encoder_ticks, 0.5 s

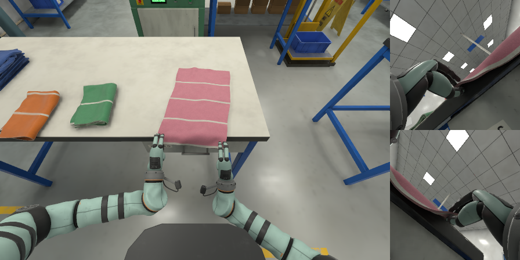R joints 10 18 -50 88 -102 -83 151, 436 -92 798, 100 0 -4, 4 0 100, 8, tips 13 28 105, 18 49 106, 3 50 105. L joints 30 37 -74 104 -53 -99 140, 462 120 803, 95 0 -31, -31 0 -95, 13, tips 13 -25 104, 17 -52 105, 3 -48 106. Torso joints 199. Base. Head 0 46. Camera 164 0 1307, 56 0 -83, 0 -100 0
2158,2251,1482,3051,882,1100,3768,8,13,28,105,18,49,106,3,50,105,2385,2474,1210,3235,1445,920,3645,13,13,-25,104,17,-52,105,3,-48,106,199,0,0,2048,2048,2568

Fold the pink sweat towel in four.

2160,2247,1483,3036,881,1094,3780,0,13,38,104,18,38,104,3,40,106,2391,2473,1197,3225,1452,906,3660,0,13,-32,104,17,-44,105,3,-46,106,199,0,0,2048,2048,2567
